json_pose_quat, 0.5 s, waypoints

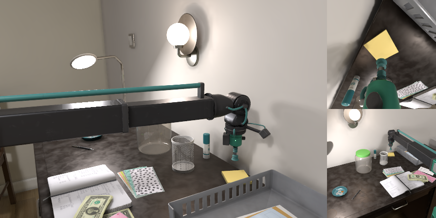R 1049 126 71, 0 0 -100, -50 -87 0, 40. Camera 631 -652 474, 21 94 -25, 97 -23 -4
{"arm": {"position": [1.049, 0.126, 0.071], "rotation": [0.001, -0.966, 0.259, 0.000], "gripper": 0.040}}

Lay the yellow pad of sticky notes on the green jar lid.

{"arm": {"position": [1.051, 0.122, 0.061], "rotation": [0.000, -0.966, 0.259, -0.001]}}
